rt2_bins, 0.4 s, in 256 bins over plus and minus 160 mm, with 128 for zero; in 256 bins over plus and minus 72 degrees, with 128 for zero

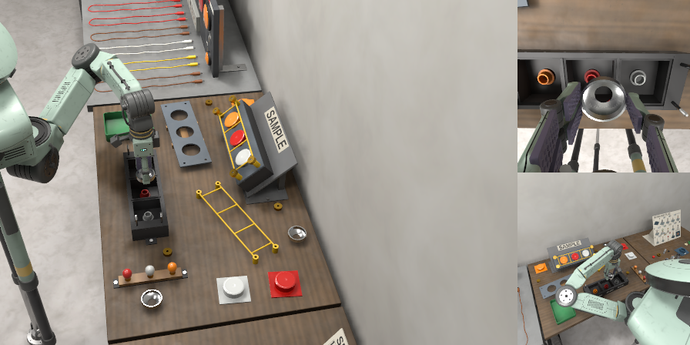R 495 -146 136, 0 0 -100, -35 -94 0, 52. Base. Camera -13 -1382 1423, 43 58 -70, 83 -55 6

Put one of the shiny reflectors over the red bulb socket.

0 129 143 88 128 128 128 156 128 128 128
